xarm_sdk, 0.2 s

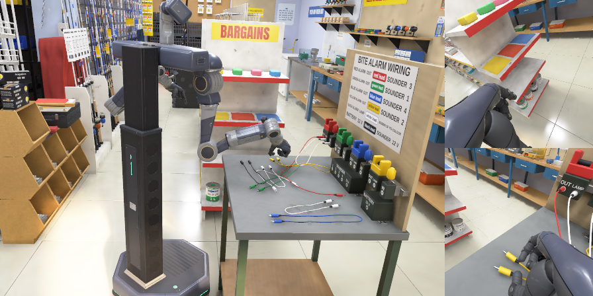R 407 -379 39, 16 41 -90, 93 -37 0, 8, tips 17 31 106, 18 64 108, 7 44 74, -9 40 66, -22 39 60. L 375 287 181, 4 -26 -97, -98 -17 0, 72, tips 15 12 123, 15 -106 124, 6 -44 74, -10 -40 66, -21 -39 59. Base. Camera -1055 -1277 661, 72 61 -33, 66 -75 5
right.set_servo_cartesian([407.0, -378.7, 39.0, -179.7, -26.2, 68.0])
right.set_gripper_position(72)
right.move_thumb(17.1, 30.6, 105.9)
right.move_index(17.8, 63.5, 107.7)
right.move_middle(6.7, 43.9, 73.8)
right.move_ring(-9.4, 40.1, 65.9)
right.move_little(-21.6, 39.1, 59.6)
left.set_servo_cartesian([375.0, 287.4, 181.3, 180.0, -15.1, -80.0])
left.set_gripper_position(637)
left.move_thumb(15.1, 12.3, 123.0)
left.move_index(15.5, -105.5, 123.8)
left.move_middle(6.1, -43.8, 74.2)
left.move_ring(-10.0, -40.0, 66.3)
left.move_little(-21.0, -38.5, 59.3)
base.move(0.0, 0.0, 0.0)

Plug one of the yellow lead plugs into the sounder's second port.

right.set_servo_cartesian([413.4, -361.3, 29.7, -180.0, -18.7, 67.7])
right.set_gripper_position(68)
right.move_thumb(16.6, 30.1, 105.8)
right.move_index(17.8, 63.3, 107.6)
right.move_middle(6.6, 43.9, 74.0)
right.move_ring(-9.5, 40.3, 65.9)
right.move_little(-21.4, 39.1, 59.7)
left.set_servo_cartesian([375.0, 287.6, 181.3, 180.0, -15.0, -80.0])
left.move_thumb(15.1, 12.0, 123.1)
left.move_index(15.7, -105.7, 124.2)
left.move_middle(6.1, -43.8, 74.1)
left.move_ring(-10.0, -40.1, 66.0)
left.move_little(-21.5, -38.4, 59.8)
